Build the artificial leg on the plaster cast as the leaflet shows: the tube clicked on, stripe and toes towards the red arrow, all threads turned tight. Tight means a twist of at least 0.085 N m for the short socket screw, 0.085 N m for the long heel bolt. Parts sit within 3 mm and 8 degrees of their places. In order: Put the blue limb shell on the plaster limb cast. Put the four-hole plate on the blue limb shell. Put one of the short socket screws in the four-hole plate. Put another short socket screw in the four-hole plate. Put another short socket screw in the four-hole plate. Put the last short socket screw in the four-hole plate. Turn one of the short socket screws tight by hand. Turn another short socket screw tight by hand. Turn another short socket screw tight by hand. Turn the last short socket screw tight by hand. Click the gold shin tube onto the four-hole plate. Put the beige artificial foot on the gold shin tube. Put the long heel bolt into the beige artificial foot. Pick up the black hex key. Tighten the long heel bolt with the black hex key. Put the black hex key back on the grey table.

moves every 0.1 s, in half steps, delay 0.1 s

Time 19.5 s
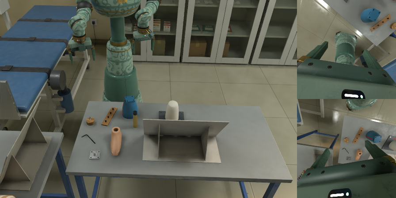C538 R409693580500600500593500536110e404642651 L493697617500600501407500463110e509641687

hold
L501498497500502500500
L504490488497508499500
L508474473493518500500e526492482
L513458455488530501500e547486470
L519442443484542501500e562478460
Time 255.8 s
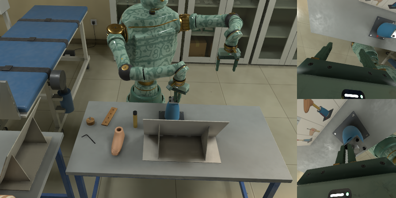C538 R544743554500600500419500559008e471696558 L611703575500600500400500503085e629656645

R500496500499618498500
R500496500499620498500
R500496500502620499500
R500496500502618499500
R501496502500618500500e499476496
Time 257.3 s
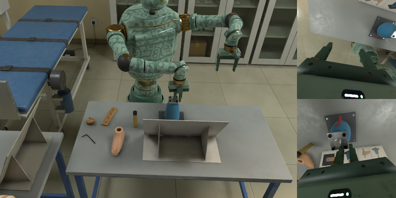C538 R544743554500600500600500510016e471679555 L611703575500600500400500503085e629656645

R500466500500472500500
R500466500500440500500
R498476501500408500500
R498490501500392500500e499528503
R498496501498388501500e501534504
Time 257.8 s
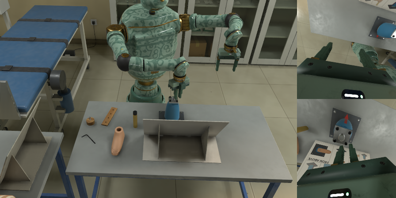C538 R544736554500600500582500557016e470678555 L611703575500600500400500503085e629656645

R499500503498388501500
R499500503498390501500
R498500501500390500500
R498500501500388500500
R498500501498388501500e506532508
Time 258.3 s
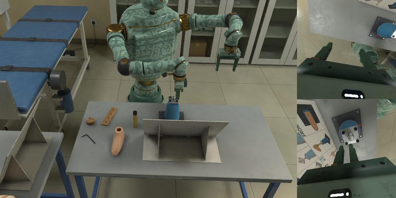C538 R544736554500600501497499600016e471686556 L611703575500600500400500503085e629656645

R499500503498388501500
R501500502498388501500
R500500500500390500500
R498500501500390500500e507532510
R499500503500388500500
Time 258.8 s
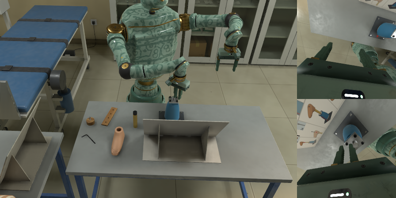C538 R544736554500600501414499550016e472694558 L611703575500600500400500503085e629656645

R499500503498388501500
R498500501497390499500
R498500501499390498500
R500500500500392500500e502508503
R500500500500404500500
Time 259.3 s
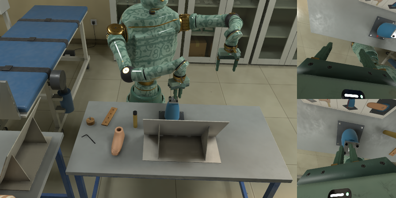C538 R544736554500600500411500454016e474701561 L611703575500600500400500503085e629656645

R500498500500424500500
R499500503500454500500
hold
hold
R498498501
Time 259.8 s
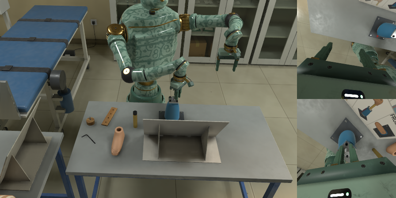C538 R544736554500600500441500419016e475702562 L611703575500600500400500503085e629656645

R498500501
R498510501
R498524501
R498530501
R498528501
R498516501
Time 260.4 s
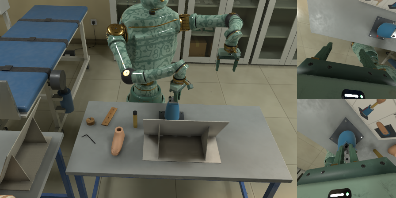C538 R543741554500600500441500420016e474705563 L611703575500600500400500503085e629656645

R500504500500500500483
R501500502
hold
hold
R498500501500504500500
R498500501500530500500
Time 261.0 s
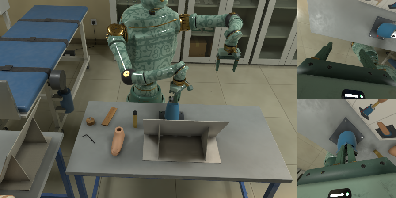C538 R544743554500600500441500420008e474707564 L611703575500600500400500503085e629656645

R498500501500562500500
R500500500500592500500
R500500500500608500500
R500498500500616500500
R500498500500618500500
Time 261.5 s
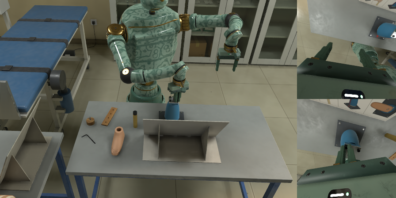C538 R544743555500600500405500467008e473703561 L611703575500600500400500503085e629656645

R500498500500620500500e496476491
R500498500500620500500
R500498500500618500500
R500498500500618500500
R500498500502618499500
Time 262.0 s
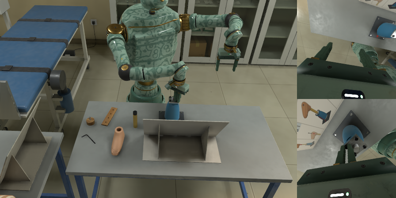C538 R544743555500600500426500567008e471696558 L611703575500600500400500503085e629656645

R500498500502618499500e496478493
R500498500500618500500
R500498500500620500500
R500496500502618499500
R498496501502618499500
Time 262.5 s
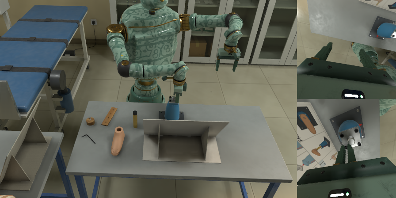C538 R544743554500600500524500597008e471688556 L611703575500600500400500503085e629656645

R500496500500618500500
R500496500500616500500e501478497
R501496502501602497500
R500496500501582497510
R500496500500548500508
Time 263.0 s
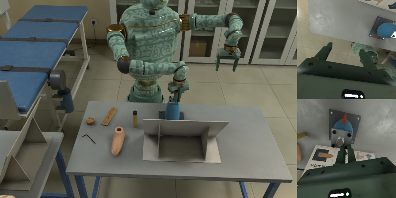C538 R544743554500600500595500531008e470682555 L611703575500600500400500503085e629656645

R498498501500518500500
R499500503
R498496501500498500500
R500482500500488500500
R501466502500472500500
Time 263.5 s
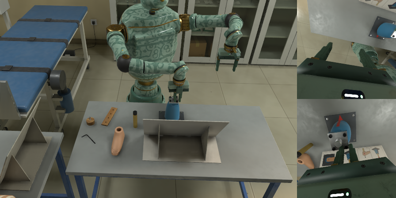C538 R543743554500600500600500510016e471680555 L611703575500600500400500503085e629656645

R499466503500440500500
R498476501498408501500
R498490501498392501500
R498496501500388500500
R498500501500388500500
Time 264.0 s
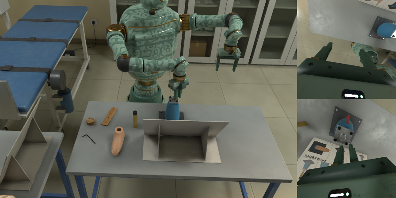C538 R544736554500600500576500565016e470680555 L611703575500600500400500503085e629656645

R498500501498390501500e504534507
R499500503498390501500
R499500503498388501500
R498500501498388501500
R498500501498388501500
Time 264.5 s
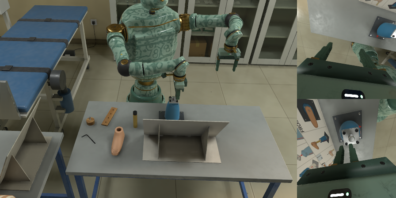C538 R544736555500600500486500599016e471688556 L611703575500600500400500503085e629656645

R500500500500388500500e507532510
R500500500500390500500
R498502501498390501500
R499500503498388501500e508530512
R499500503500388500500
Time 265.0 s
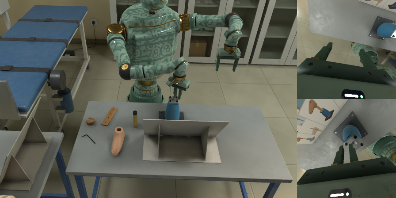C538 R543736554500600501409500542016e472695559 L611703575500600500400500503085e629656645

R498500501500388500500
R498500501499390498500e504514507
R499498503499392498500e502506503
R498498501500404500500e501502502
R500500500500424500500
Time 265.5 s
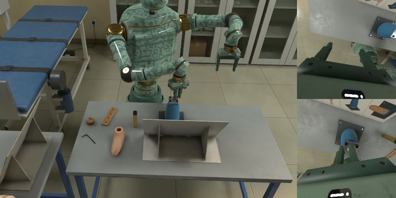C538 R543736555500600500416500446016e474701561 L611703575500600500400500503085e629656645

R500500500500456500500
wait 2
R498498501500500500500
hold
R500502500
R501512502
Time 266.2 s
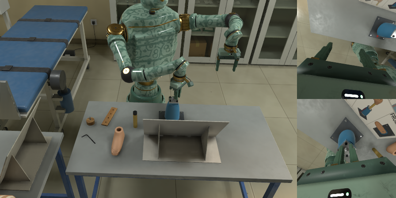C538 R543736554500600500441500420016e474702561 L611703575500600500400500503085e629656645

R501524502
R501530502
R500528500
R500518500
R500506500497500499483
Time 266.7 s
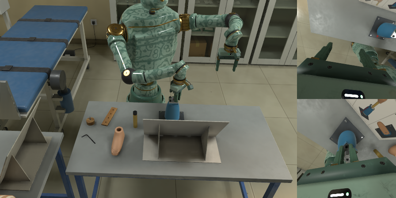C538 R544742554499600501440500420016e475706563 L611703575500600500400500503085e629656645

hold
R499498503500500500500
hold
R500498500500504500500
R500498500500530500500
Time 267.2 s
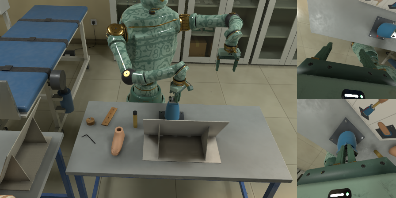C538 R544743555500600500440500420008e474707564 L611703575500600500400500503085e629656645

R500498500500560500500
R498498501500590500500
R500498500500608500500e492480488
R500498500500616500500
R500498500500618500500
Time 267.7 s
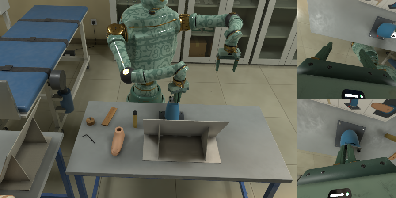C538 R544743554500600500406500467008e473703561 L611703575500600500400500503085e629656645

R500498500500618500500
R500498500500616500500
R500498500500616500500e494480492
R500496500499618498500
R500496500499618498500
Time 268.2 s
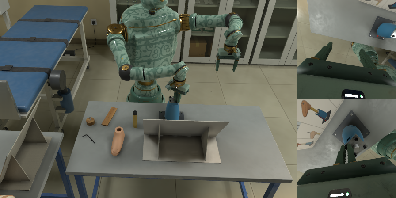C538 R544743555500600500425499566008e472696559 L611703575500600500400500503085e629656645

R500496500500618500500
R500496500502618499500
R501496502501618497500
R501496502499618498500e498478497
R502496499500616500500
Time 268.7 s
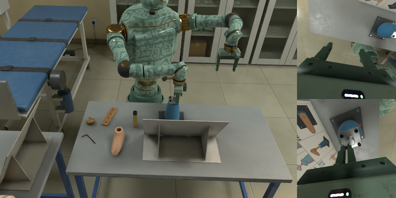C538 R544743555500600500521500598008e471689556 L611703575500600500400500503085e629656645

R502496499502616499500
R500496500501616497500
R500496500499602498500
R501496502500580500510
R501496502502546499509
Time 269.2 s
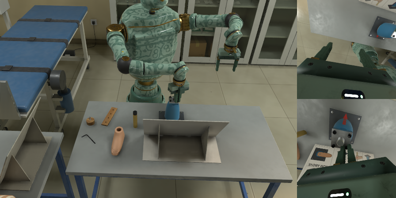C538 R544743554500600500594500534008e471682556 L611703575500600500400500503085e629656645

hold
R498500501499502498500
R498498501
R498482501500488500500
R500466500500470500500
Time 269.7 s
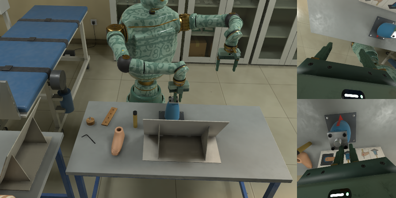C538 R544743555500600500599500513017e471681555 L611703575500600500400500503085e629656645

R500466500498432501500
R499476503498398501500
R499488503500380500500e501530502
R498496501500378500500e502538503
R497502499498378501500
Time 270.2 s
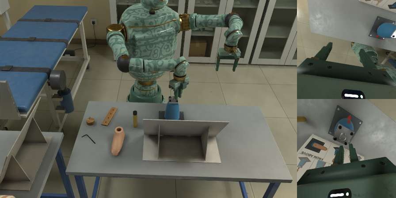C538 R544736555501600500569499572017e470682555 L611703575500600500400500503085e629656645

R498500501498378501500
R499500503498378501500
R499500503498378501500e508534509
R499500503498376501500
R498500501498376501500
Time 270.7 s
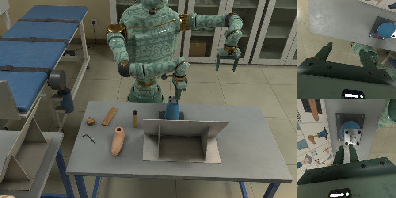C538 R544737555500600500467500594017e471690557 L611703575500600500400500503085e629656645

R498500501498378501500
R498500501500378500500e509534513
R498500501500378500500
R498502501500378500500
R501500502498378501500
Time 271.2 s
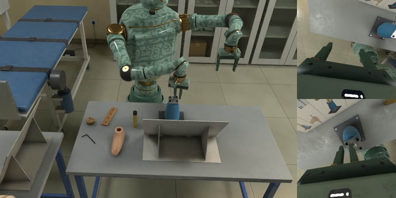C538 R544736554500600501401500512017e473699560 L611703575500600500400500503085e629656645

R501500502497380499500e505508504
R501500502499394498500
R497498499500414500500e497498499
R498498501500450500500
R500498500500482500500
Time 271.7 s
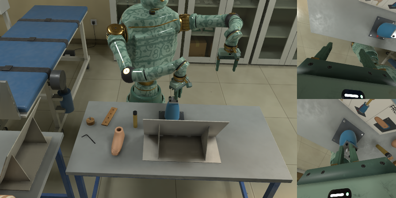C538 R544737555500600500435500424017e475702561 L611703575500600500400500503085e629656645

hold
hold
R498510501
R497524502
R497532502
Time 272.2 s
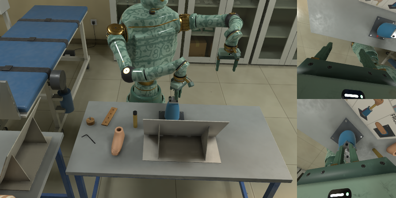C538 R544737554500600500441500419017e475702562 L611703575500600500400500503085e629656645

R497528499
R500516500
R500506500500500500483
hold
R498500501
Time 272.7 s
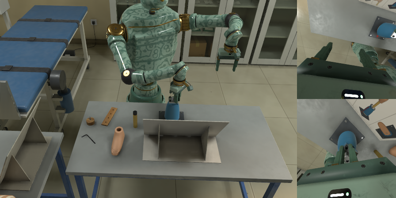C538 R544743554500600501441500419009e474706563 L611703575500600500400500503085e629656645

hold
R498500501498506501500
R498500501498530501500
R500500500500560500500
R500498500500590500500
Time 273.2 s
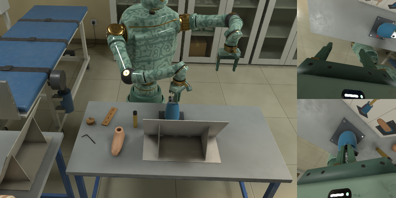C538 R544743555499600500430500429008e474705563 L611703575500600500400500503085e629656645

R500498500500608500500
R500498500499616498500e492480488
R498498501500616500500
R498498501500618500500
R500498500500618500500
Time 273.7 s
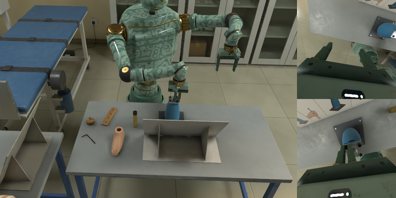C538 R544743554500600500402500519008e472700560 L611703575500600500400500503085e629656645

R501498502500618500500
R500498500502616499500e496478493
R500498500502616499500
R500498500500618500500
R500496500500618500500
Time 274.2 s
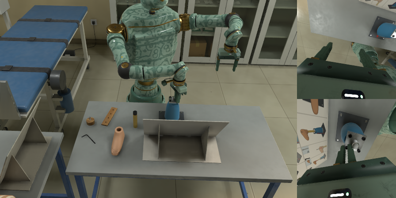C538 R544743554500600501469500595008e471693557 L611703575500600500400500503085e629656645

R500496500500618500500
R500496500499616498500e498478494
R501496502499618498500
R500496500501618497500
R500496500502614499500
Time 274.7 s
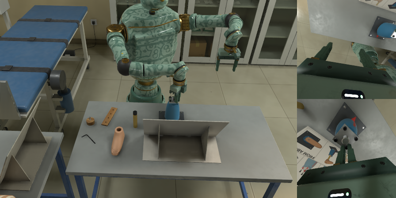C538 R544744555500600500568500574008e471686556 L611703575500600500400500503085e629656645

R500496500502600499500
R501496502500582500510
R500496500499548498508
R500494500
R498482501500490500500
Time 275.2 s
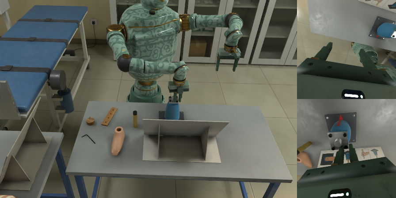C538 R544743554500600500599500513016e471680555 L611703575500600500400500503085e629656645

R499468503500468500500
R499468503500432500500
R498476501500398500500
R498488501499380503500e502530503
R498496501498378501500
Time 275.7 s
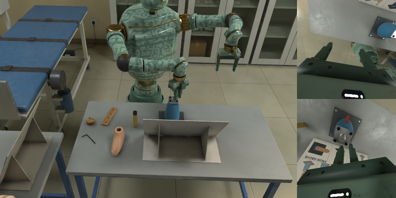C538 R544737554501600500577500564016e470679555 L611703575500600500400500503085e629656645

R501500502498378501500
R498500501498378501500
R498502501498378501500
R498502501500376500500e506536508
R498500501500376500500
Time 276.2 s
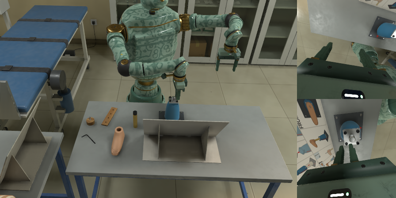C538 R544737554500600500478500597016e471688556 L611703575500600500400500503085e629656645

R499500503498378501500
R499500503498378501500e510532510
R498500501498378501500
R500500500500378500500
R500500500500378500500e510532515
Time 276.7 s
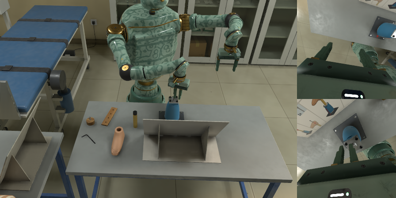C538 R544737554500600500403500523016e472696559 L611703575500600500400500503085e629656645

R498500501500378500500
R499500503499380498500e504516509
R499500503499394498500e500500500
R498498501497416499500
R500498500498450501500
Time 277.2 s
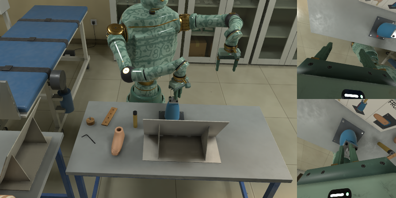C538 R544737555500600500429500429016e474701561 L611703575500600500400500503085e629656645

hold
R500500500500498500500
hold
hold
R498508501
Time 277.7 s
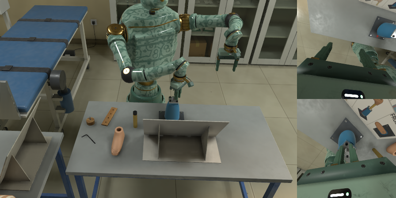C538 R544737554500600500441500420016e474702561 L611703575500600500400500503085e629656645

R498518501
R498526501
R500528500
R500522500
R498514501
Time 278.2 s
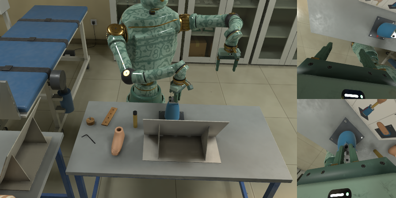C538 R544742554500600500440500420016e474706563 L611703575500600500400500503085e629656645

hold
R498500501500500500483
hold
hold
hold
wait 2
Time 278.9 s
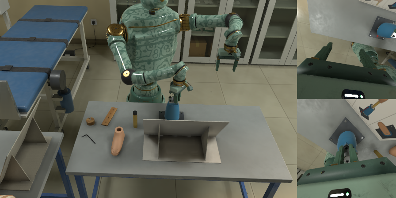C538 R544743554500600500440500420010e474707564 L611703575500600500400500503085e629656645

hold
hold
R500502500500504500500
R500502500500528500500
R500500500500558500500
R500500500500586500500
